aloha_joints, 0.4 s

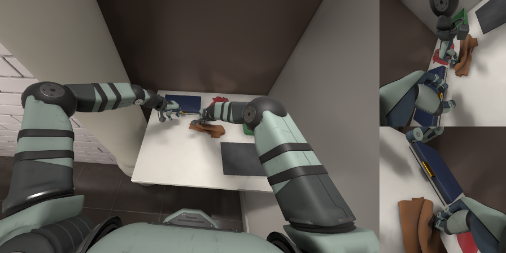R joints 100 -10 19 64 12 1 -10, 636 -25 14, -1 0 -100, 97 24 -1, 0, tips 12 33 105, 20 40 105, 5 41 105, -8 35 48. L joints 106 29 46 84 18 -9 -72, 595 124 91, 0 -1 -100, -69 72 0, 27, tips 13 -20 104, 20 -59 105, 5 -59 105, -8 -33 56. Torso joints 787. Base. Head 5 54. Camera 128 7 670, 58 5 -82, 8 -100 0
[1.855, 0.508, 0.797, 1.460, 0.310, -0.159, -1.265, 0.33, 0.013, -0.020, 0.104, 0.020, -0.059, 0.105, 0.005, -0.059, 0.105, -0.008, -0.033, 0.056, 1.752, -0.173, 0.326, 1.111, 0.217, 0.013, -0.181, 0.00, 0.012, 0.033, 0.105, 0.020, 0.040, 0.105, 0.005, 0.041, 0.105, -0.008, 0.035, 0.048, 0.787, 0.000, 0.000, 0.000, 0.080, 0.949]

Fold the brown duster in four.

[1.856, 0.509, 0.797, 1.463, 0.310, -0.157, -1.265, 0.33, 0.013, -0.019, 0.104, 0.020, -0.059, 0.105, 0.006, -0.060, 0.105, -0.008, -0.034, 0.055, 1.791, -0.163, 0.329, 1.145, 0.210, 0.004, -0.187, 0.00, 0.017, 0.066, 0.087, 0.015, 0.024, 0.097, 0.004, 0.026, 0.096, -0.008, 0.036, 0.047, 0.787, 0.000, 0.000, 0.000, 0.080, 0.949]
